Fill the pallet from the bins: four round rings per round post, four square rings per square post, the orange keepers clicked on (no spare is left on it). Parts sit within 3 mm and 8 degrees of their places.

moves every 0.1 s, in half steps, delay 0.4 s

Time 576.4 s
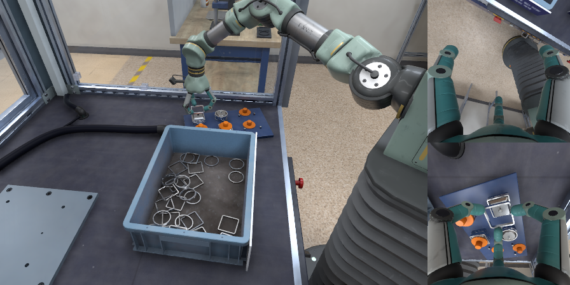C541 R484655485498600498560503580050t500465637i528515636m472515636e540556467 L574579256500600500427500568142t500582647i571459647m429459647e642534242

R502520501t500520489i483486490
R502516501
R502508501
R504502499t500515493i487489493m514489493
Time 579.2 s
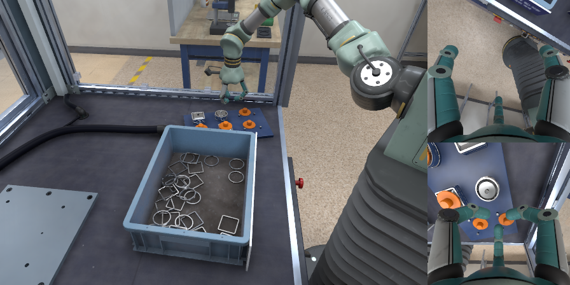C541 R522651496499600499560501580027t500477633i518511632m482510633e568542474 L574579257500600500427500568142t500582647i571459647m429459647e642534242

hold
Rm495503503
hold
Ri501501500
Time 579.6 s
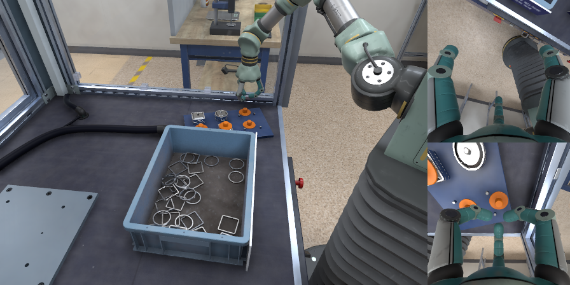C541 R533652499499600500560501580017t500481631i514508630m487507630e575541475 L574579256500600500427500568142t500582647i571459647m429459647e641534242

hold
hold
hold
R500510500
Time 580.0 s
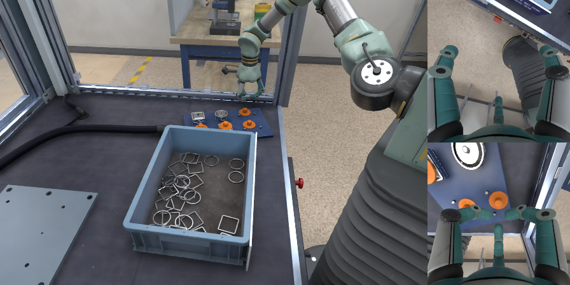C541 R533652499500600500560501580025t500479633i518510633m482510633e575541475 L574579256500600500427500568142t500582647i571459647m429459647e642534242

R500524500
R501542498
R502552499
R502552499
R502544501
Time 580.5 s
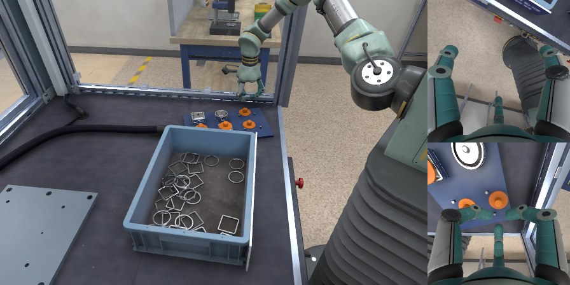C541 R533653499500600500560501580026t500479633i518510632m482510633e574542476 L574579256500600500427500568142t500582647i571459647m429459647e642534242

R502534501
R504524501
R504516501
R504508501t500505500i497498500m504498500
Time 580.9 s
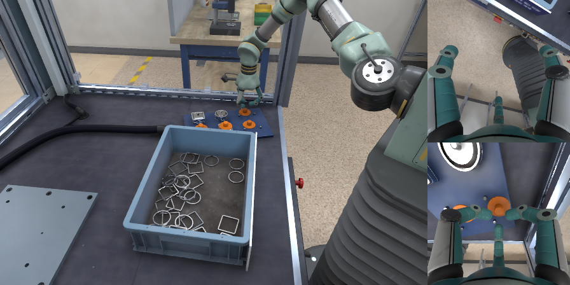C541 R533662498500600499560501580026t500479633i518510632m482510633e571549478 L574579257500600500427500568142t500582647i571459647m429459647e642534242

Rt500506500i496498500
Ri496498500m505497500
Rt500504500i496498500m505497500
R502498499t500501498i497498498m503498498
